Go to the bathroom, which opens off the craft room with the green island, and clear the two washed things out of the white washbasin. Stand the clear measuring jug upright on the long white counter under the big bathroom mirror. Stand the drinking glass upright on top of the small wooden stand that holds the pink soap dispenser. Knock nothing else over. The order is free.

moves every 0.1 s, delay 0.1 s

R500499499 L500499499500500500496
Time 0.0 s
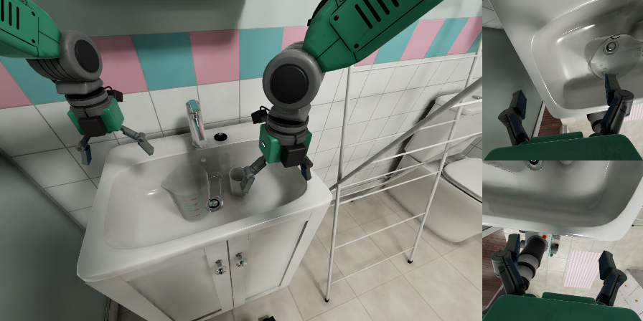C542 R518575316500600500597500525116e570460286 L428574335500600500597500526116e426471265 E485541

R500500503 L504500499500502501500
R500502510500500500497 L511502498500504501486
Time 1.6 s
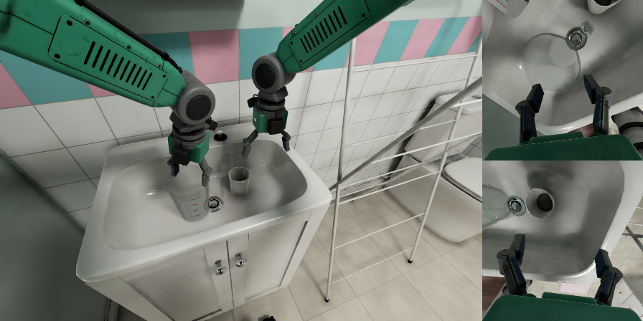C542 R517586355500600500597500526107e567479309 L467588334483598506595518475069e432485277 E485541

R499499503500500500497 L504500499500502501490e479524514
R499503516 L518506499500507503500e502522513
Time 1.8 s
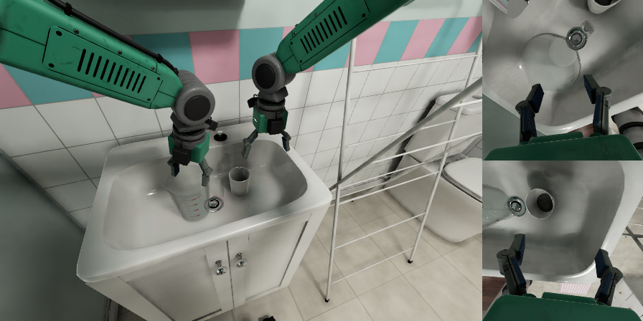C542 R517586355500600500597500526107e567480309 L468589334482598506595519474069e424491281 E485541

R500506527 L529509498500510504486e519519512
R501507526 L529509498500510504500e522515509
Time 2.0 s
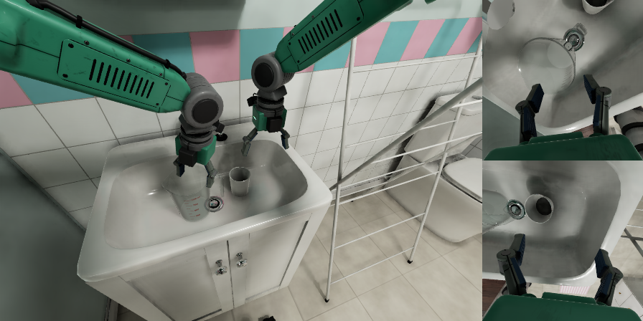C542 R517587360500600500597500526106e567481311 L473590334481598507593520469069e425493282 E485541

R500504518501500500500 L519505499501507502500e515510506
L508502498
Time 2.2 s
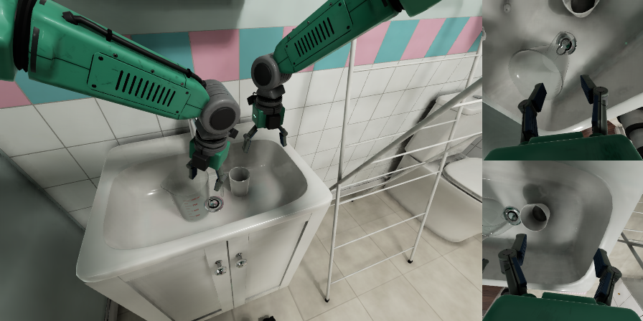C542 R517589365500600499597500526104e566485313 L478592333479597508590523463056e429496284 E485541

R498498500 L501500497500501500500
L498499498
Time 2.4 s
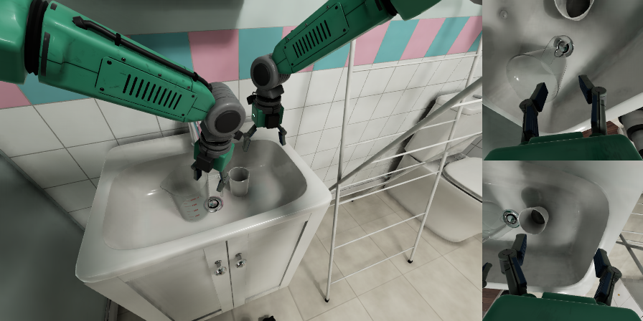C542 R517589366500600500597500526104e565486314 L479593333479597509589523462055e431497284 E485541

R499498499 L499498499
hold
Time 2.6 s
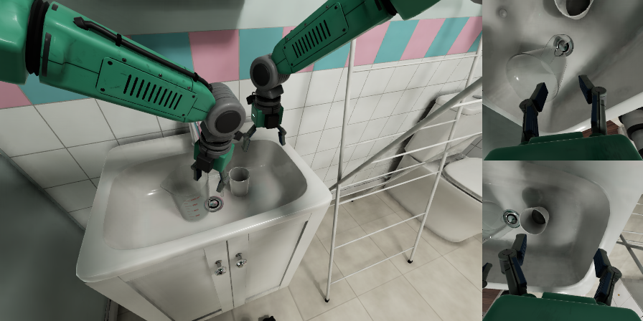C542 R517589366500600500597500526104e565486314 L479593333478597509589523462055e431497284 E485541

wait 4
R499497498 L499497498
hold
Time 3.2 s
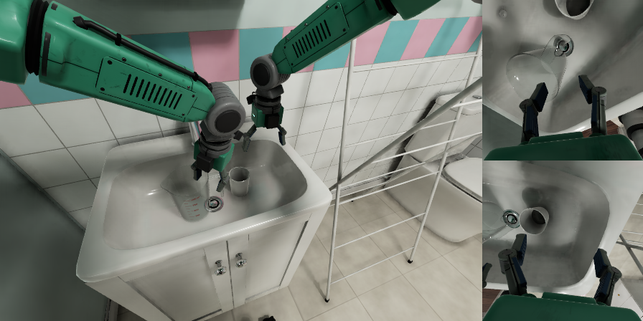C542 R517589366500600500597500526104e565486314 L479593333479597509589523462055e431497284 E485541

R499497498 L499498498
hold
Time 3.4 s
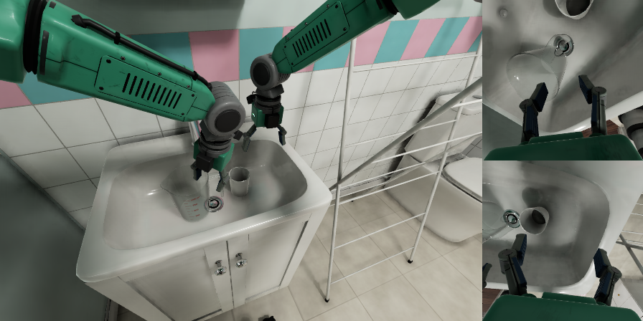C542 R517589366500600500597500526104e565486314 L479592333479597509589523462055e431497284 E485541

hold
L497506500501500500500
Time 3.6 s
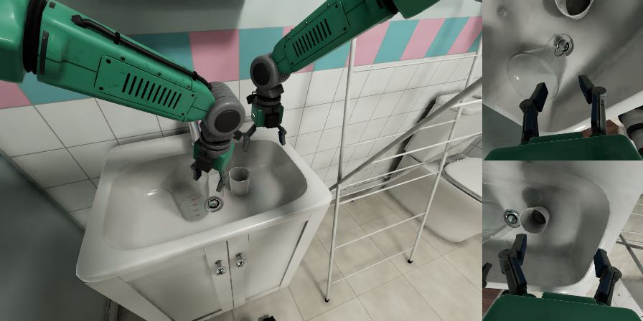C542 R517589366500600500597500526104e565486314 L479592333479597509589523462055e431497284 E485541

L494515502
L493524502
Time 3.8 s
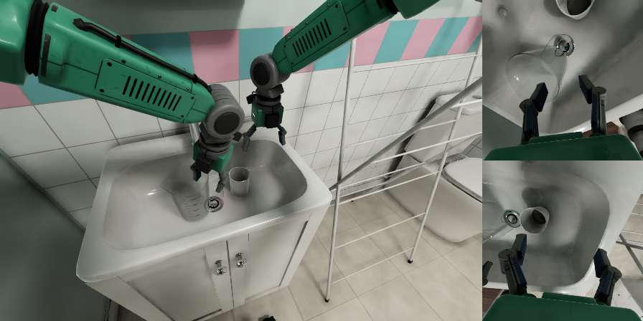C542 R517588366500600500597500526104e565486314 L478594333478597510589524462055e431497284 E485541

L493527502
L493525501e499519508
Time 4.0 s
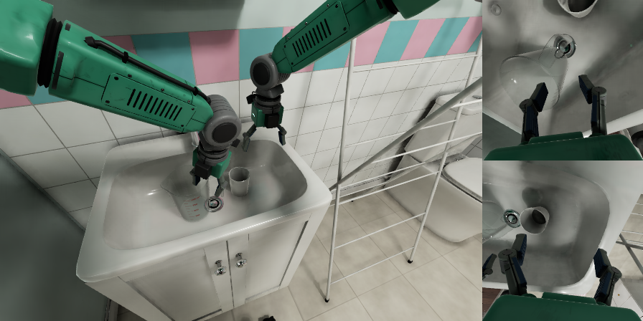C542 R517589366500600500597500526104e565486314 L477602334478597509589523462055e432501286 E485541

L494520501
L496511500
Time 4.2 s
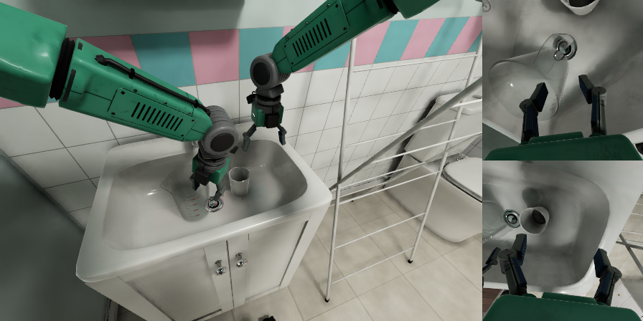C542 R517588366500600500597500526104e565486314 L476605335478597509589524462055e431503287 E485541

L499502499
hold
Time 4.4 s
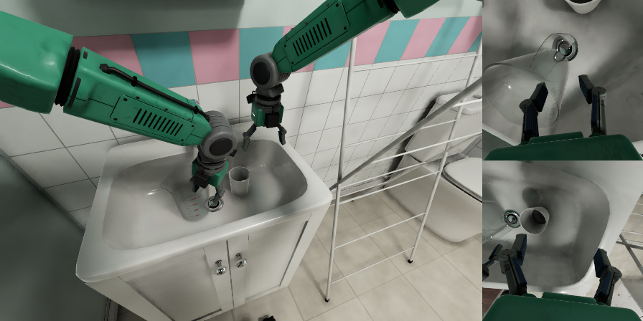C542 R517588366500600500597500526104e565486314 L475607335478597509589524462055e431505288 E485541

L500498498500500500460
L499499499500500500460
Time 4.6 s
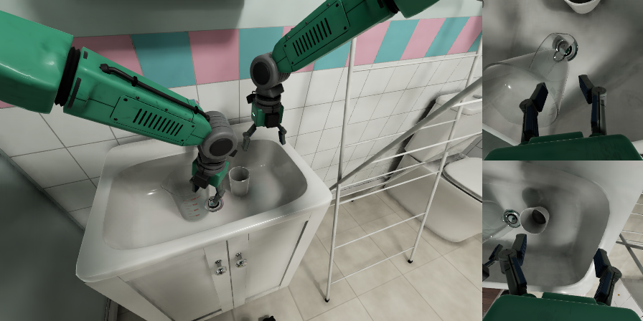C542 R517588366500600500597500526104e565486314 L475607335478597510589524462055e431505288 E485541

L499499499500500500460
hold
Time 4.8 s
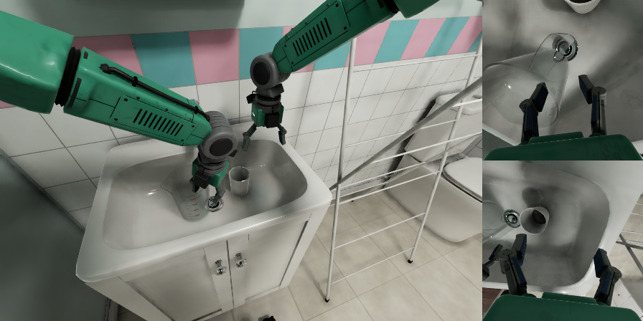C542 R517588366500600500597500526104e565486314 L475607335478597509589524462040e431505288 E485541

L500498499500500500460
hold
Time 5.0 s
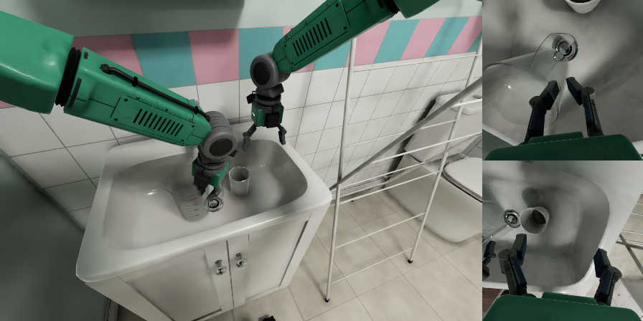C542 R517588366500600500597500526104e565486314 L475607335478597509589524462015e431505288 E485541

hold
hold
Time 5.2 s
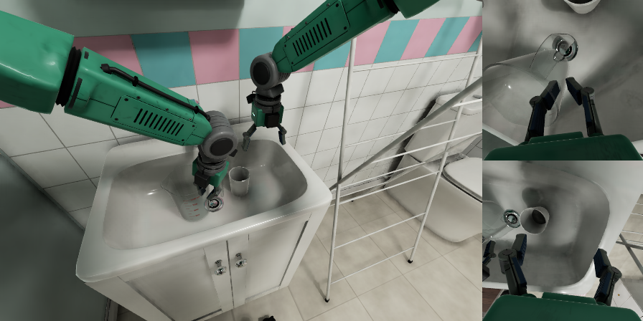C542 R517588366500600500597500526104e565486314 L475607335478597509589524462015e432505288 E485541

hold
hold
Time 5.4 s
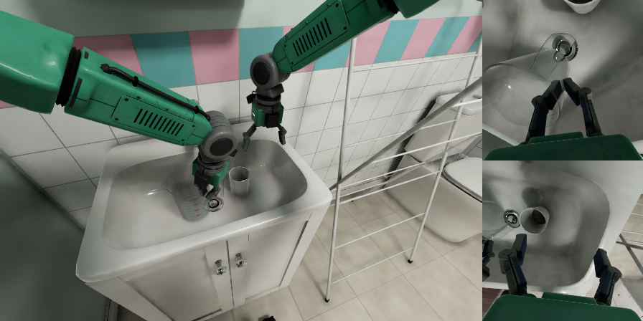C542 R517588366500600500597500526104e565486314 L475607335478597509589524462006e432505288 E485541

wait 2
L498490497
L495480494500500499500
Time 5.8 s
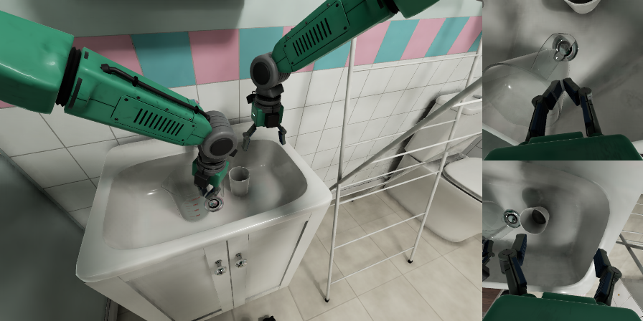C542 R517588366500600500597500526104e565486314 L475607335478597509589524462006e432505288 E485541

L489467489
L485459485e479473486
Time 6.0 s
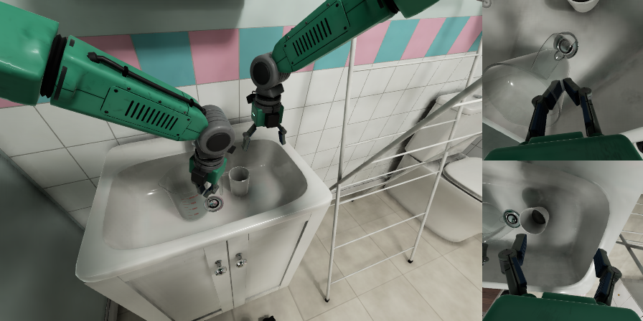C542 R517588366500600500597500526104e565486314 L474602333479597509590523462006e430502286 E485541

L487452486e480473484
L491447490e484474483
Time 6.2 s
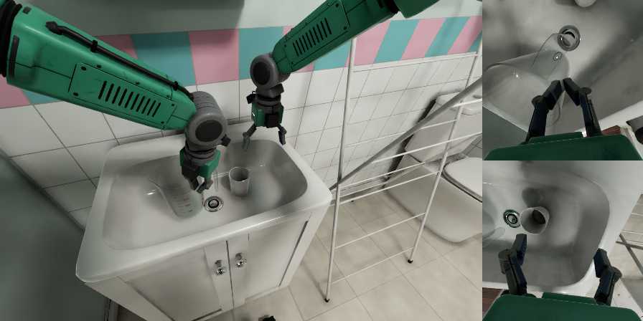C542 R517588366500600500597500526104e565486314 L470591330480597510590523462006e424492281 E485541

L495444494e489476484
R499499498 L496443497e490479484
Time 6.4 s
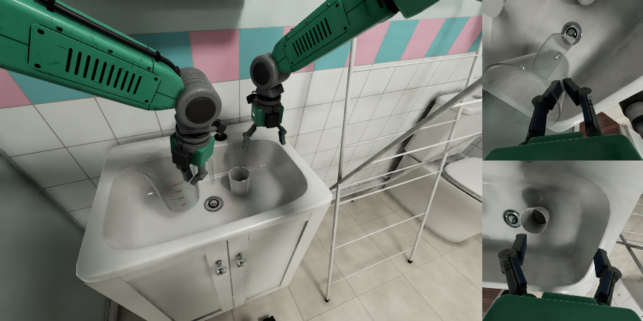C542 R517588366500600500597500526104e565486314 L470583329480597509590523462006e422489279 E485541

R494504497 L488447493e484480482
R488509495 L475455488
